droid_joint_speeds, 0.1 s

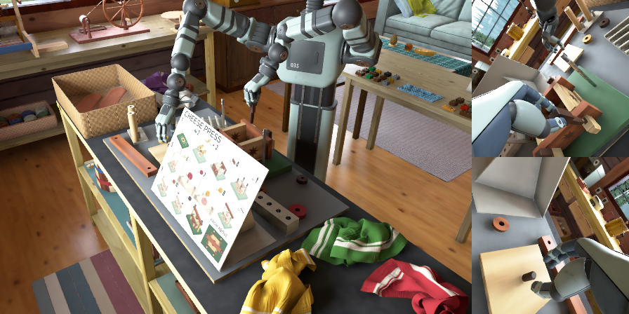R joints 134 40 5 99 11 5 -36, 555 -372 913, 0 0 -100, 100 -5 0, 33, tips 13 17 105, 20 62 105, 5 62 105, -8 34 55. L joints 129 -4 78 117 59 10 1, 367 -119 1016, 0 0 -100, -84 54 0, 3, tips 13 -27 104, 14 -48 106, 5 -38 53, -8 -36 46. Torso joints 737. Base. Camera 1566 372 1633, -76 -35 -55, -42 91 0

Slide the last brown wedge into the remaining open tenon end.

[0.00, 0.00, 0.00, -0.01, 0.00, -0.01, 0.00, 0.59, 0.000, 0.000, 0.000, 0.000, 0.000, 0.000, 0.000, 0.000, 0.000, 0.000, 0.000, 0.000, -0.06, -0.18, -0.08, -0.27, -0.03, -0.14, -0.23, 1.00, 0.000, 0.000, 0.000, 0.000, 0.000, 0.000, 0.000, 0.000, 0.000, 0.000, 0.000, 0.000, 0.000, 0.000, 0.000, 0.00]
